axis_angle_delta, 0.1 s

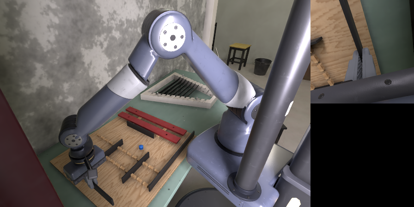R 254 500 86, 0 0 -100, -28 96 0, 5. Base. Camera -171 535 615, 70 -49 -53, -59 -81 -3

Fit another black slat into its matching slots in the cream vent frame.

position: 1.5 -3.0 2.6; rotation: 0.20 -0.13 -0.97 3.2; gripper: 0.0
